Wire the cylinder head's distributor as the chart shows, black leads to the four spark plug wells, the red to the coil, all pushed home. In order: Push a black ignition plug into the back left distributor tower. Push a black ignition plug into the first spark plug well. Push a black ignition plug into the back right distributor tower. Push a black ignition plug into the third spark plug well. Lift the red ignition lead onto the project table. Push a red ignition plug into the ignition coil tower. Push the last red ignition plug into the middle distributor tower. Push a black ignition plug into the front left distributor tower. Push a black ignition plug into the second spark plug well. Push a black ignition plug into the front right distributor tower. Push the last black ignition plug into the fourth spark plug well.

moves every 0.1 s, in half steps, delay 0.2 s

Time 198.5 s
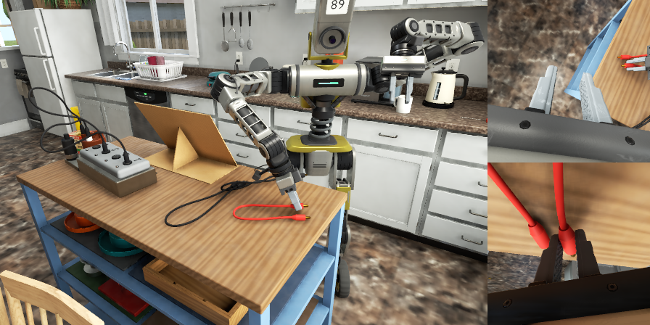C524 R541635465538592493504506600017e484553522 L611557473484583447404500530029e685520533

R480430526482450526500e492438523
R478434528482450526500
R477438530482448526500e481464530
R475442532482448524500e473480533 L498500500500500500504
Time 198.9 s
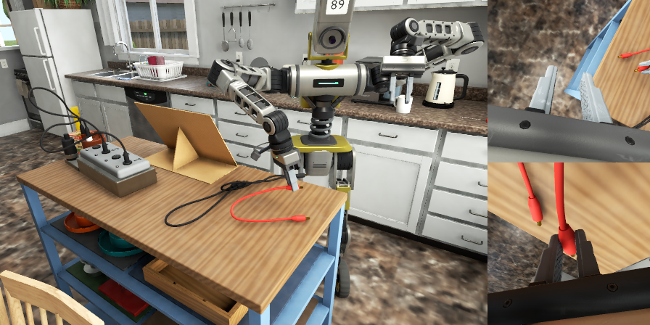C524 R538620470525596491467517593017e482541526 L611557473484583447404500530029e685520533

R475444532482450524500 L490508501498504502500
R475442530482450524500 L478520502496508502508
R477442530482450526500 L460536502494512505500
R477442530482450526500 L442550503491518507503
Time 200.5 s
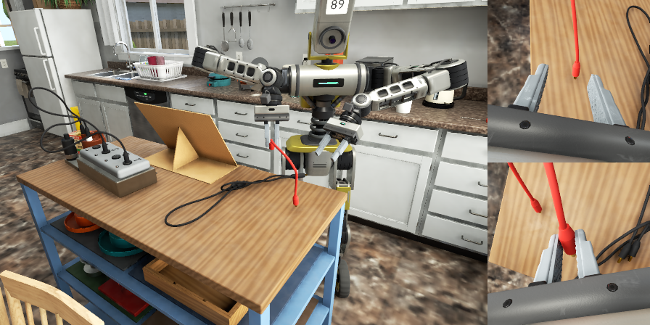C524 R522595490498592462400500506017e465532552 L560601477437559449436497577049e664544508

R500500500 L478544502491516507500e500572500
L492528499494510505500e510556505
L500514498496506502500e510530505
L500504498498502502500e504506502
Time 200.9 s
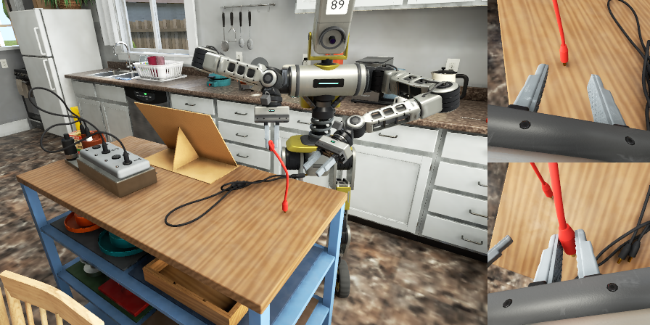C524 R522596490498592461400500506017e465532552 L552613478427551455448500585049e661561505

Le500502500
hold
hold
hold
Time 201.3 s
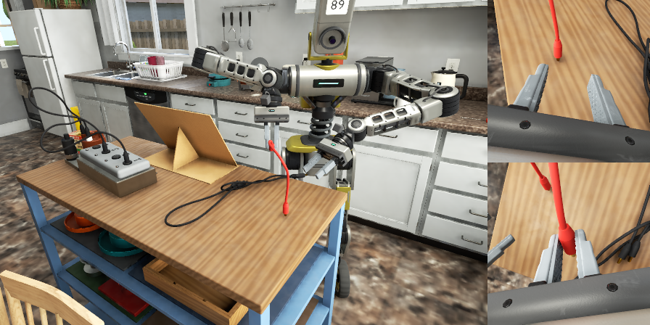C524 R522596490498592461400500506017e465532552 L552614477425550456449500586049e662565506

hold
hold
hold
hold
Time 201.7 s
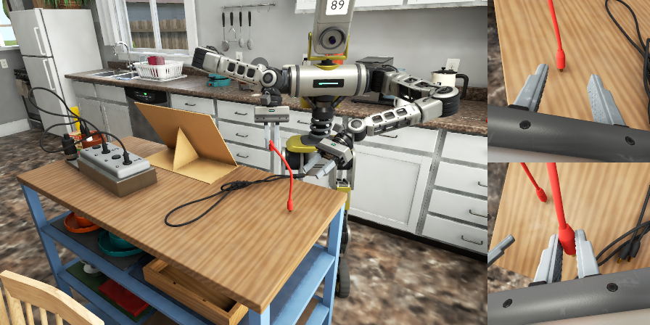C524 R522595490498592461400500506017e465532552 L552614477425550456449500586049e662565506

hold
hold
L495508494504500498500
L489516489510500495500e481492494
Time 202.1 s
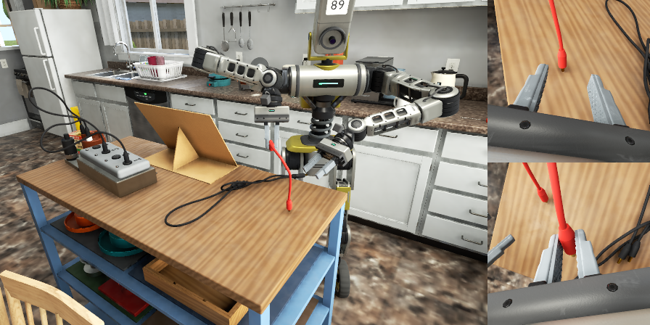C524 R522595490498592461400500506017e465532552 L552614477425550456449500586049e662565506

L478526482518502494500e465484489
L472534474525504492500e444468485
Re500500500 L467540471529504489500e424440485
L465540473529502489500e395406491
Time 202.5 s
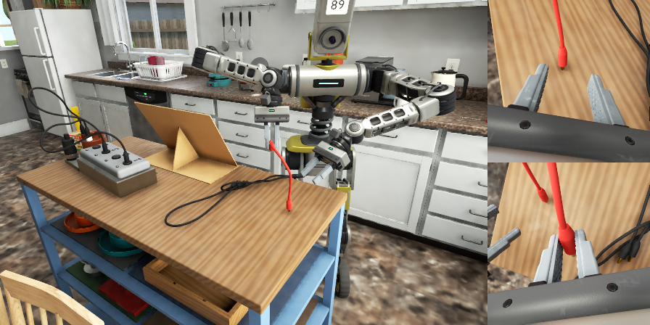C524 R522596490498592461400500506017e465532552 L549618474427556462450493586049e658563504

L472534476523500492500e384406502
L478524478516500495500
L480520480510500495500e388442526
L476522482508500495500e414482522
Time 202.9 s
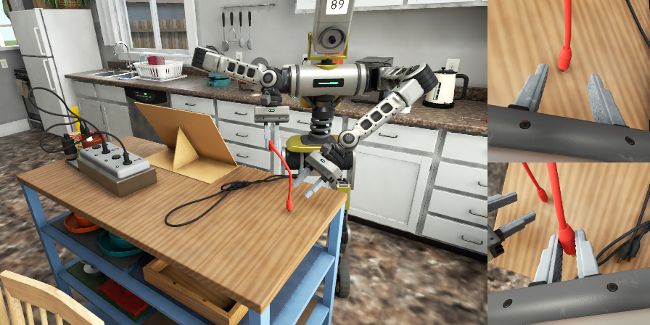C524 R522595490498592461400500506017e465532552 L542626469430567475450480585049e637547503

L473534488e441520509
L471534491504500500500e464534503
L475528492e478538498
L483518493e488526499
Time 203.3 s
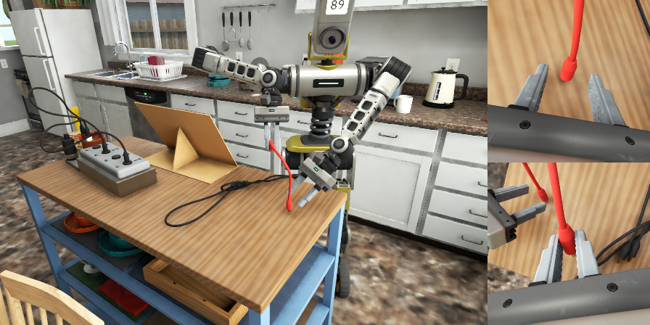C524 R522595490498592461400500506017e465532552 L537631465431569478450477584049e618542507

L490510497e494514501
L496506498e498508500
Le500502500
hold
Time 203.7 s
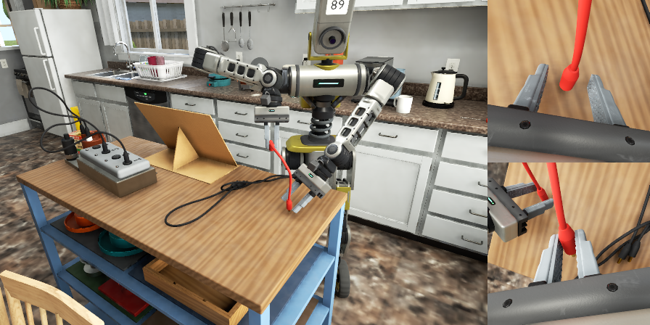C524 R522596490498592461400500506017e465532552 L533635464431570479451477584049e614547507

L500500500500500500460
L500500500500500500460
L500500500500500500468
hold
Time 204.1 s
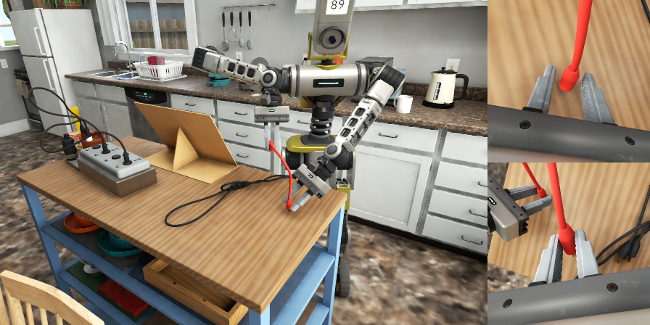C524 R522595490498592461400500506017e465532552 L533635464431570479450477584018e614548507

hold
R502494500 L502492500500498500500
R502486498498498498500 L506482499498496498500
R503472494496498498500 L514462501498492498500
R503458492494498499500 L522442500496490498500
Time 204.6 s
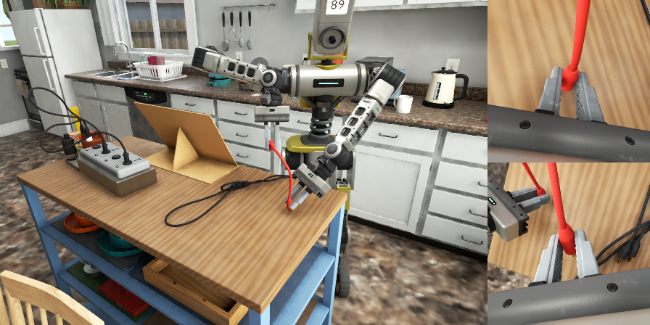C524 R522595490498592461400500505017e465532552 L533634464432570478450477583017e614547507

R505444488492496501500 L530424499496486498500
R505436486490494501500 L536410499496484498500
R504432482486494499500 L536402501494482497500
R500436480486494499500 L538400501494482497500
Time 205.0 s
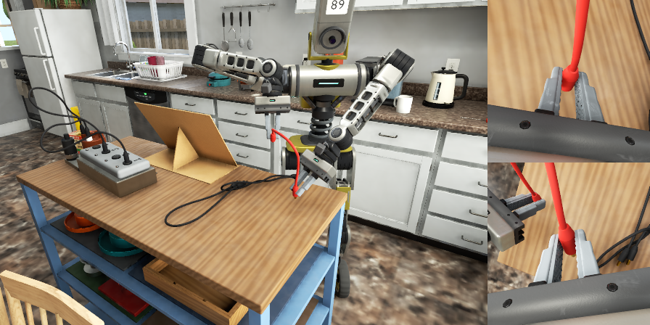C524 R523585488500590457400501503017e465531553 L539620464435570470442480579017e620536508

R496440476486494499500 L538402501494482497500
R498444476484494499500 L542406498494482497500
R502450476484492499500 L550410500494482497500e497414575
R510458475482492498500 L558416501494480497500e503422578
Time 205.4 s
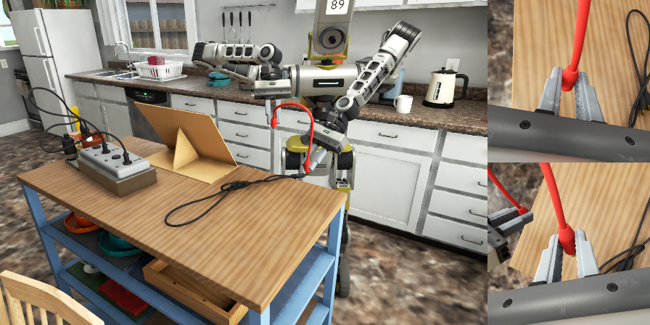C524 R523572483502585448400501498017e465529556 L547599464441569458432485571017e625517516

R518470476484492497500 L562428502494482499500
R522478482486494499500 L560446501496484498500e528456548
R525484484488494499500 L558456501496486498500e532466539
R529486483488494499500 L564452502494484497500e551472534
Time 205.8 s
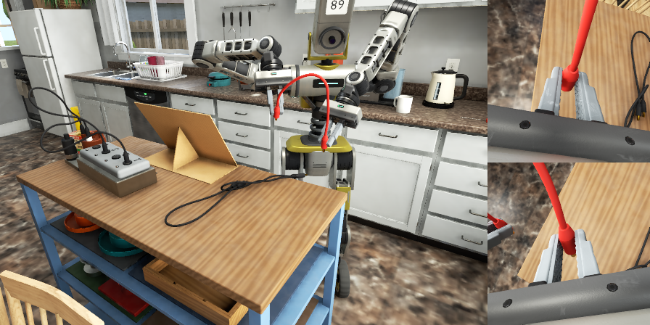C524 R525563478507578438400502492017e465528556 L559582465449568447422489562017e628501531

R535482483486494499500 L577442503494480497500e585480529
R543476482484494499500e519480486 L587438504494480497500e605490525
R545474482484494499500e521478486 L589438506494480497500e612502522
R547470484486494499500e522476482 L587436506494478497500e610512520
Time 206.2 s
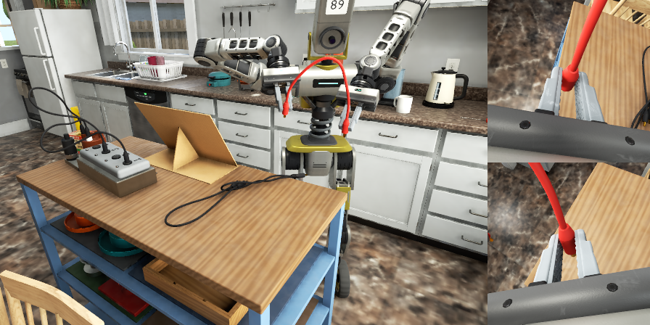C524 R532560475510572431401501487017e467526554 L574571465458566438415493552017e640494538

R549468486488494499500e526476480 L587436504494478497500e606522521
R549468490490494499500e528476481 L583440503494480497500e594528518
R545470492492496499500 L572448502494482499500e580532515
R536476495494496499500 L554460501494486499500e559528509
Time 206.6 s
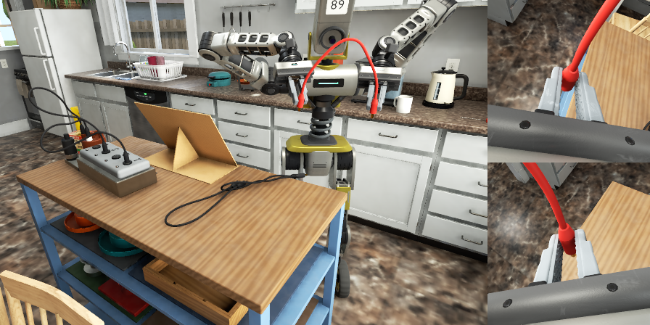C524 R542554471513565425401500483017e472520550 L593557467469564430408498538017e663496543

R524484496494498499500 L536472501496490498500e540524500
R512492497 L520484500e524516498
L508494499e510508499
Le502502500
